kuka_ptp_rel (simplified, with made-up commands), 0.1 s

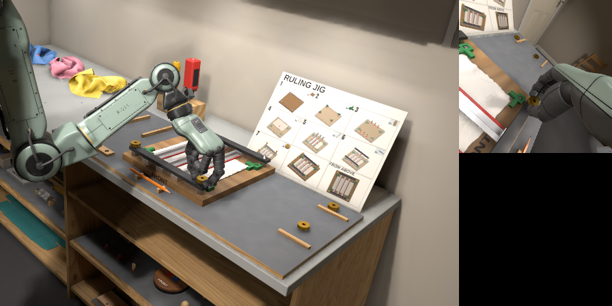R joints 21 3 123 -31 -103 45, 455 -246 840, 0 1 -100, 18 -98 -1, 21, tips 19 36 148, 30 76 150, 8 77 150, -13 50 68. Torso joints 591. Base. Camera -349 -937 1406, 72 55 -42, 65 -75 12

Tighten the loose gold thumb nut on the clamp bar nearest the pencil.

PTP_REL {A1 -0.23, A2 0.45, A3 -0.34, A4 -0.65, A5 -0.97, A6 1.08}
GRIP(6.6)
